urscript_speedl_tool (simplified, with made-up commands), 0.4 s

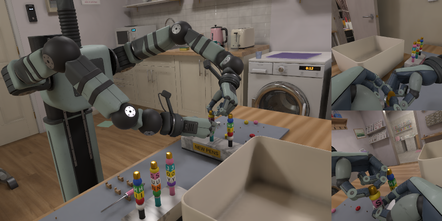R 114 300 718, 55 37 75, 81 -1 -59, 2, tips 15 28 105, 14 48 104, 6 38 52, -8 36 47. L 116 270 718, -67 71 -22, -32 0 95, 3, tips 18 -26 92, 16 -46 91, 6 -37 55, -9 -35 48. Base. Camera 410, -3 32 95, 100 8 0

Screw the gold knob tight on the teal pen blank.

right: speedl(in_tool([0.000, -0.001, 0.000, 0.00, 0.00, 0.00]), a=5)
right: rq_move(255)
right: set_thumb([0.000, 0.003, -0.003])
right: set_index([-0.002, 0.001, 0.000])
right: set_middle([0.000, 0.000, 0.000])
right: set_ring([0.000, 0.000, 0.000])
left: speedl(in_tool([-0.001, 0.000, -0.001, -0.01, 0.00, 0.00]), a=5)
left: rq_move(239)
left: set_thumb([0.002, 0.037, 0.022])
left: set_index([-0.005, -0.032, 0.017])
left: set_middle([0.000, 0.000, 0.000])
left: set_ring([0.000, 0.000, 0.000])
set_base([0.000, 0.000, 0.000])
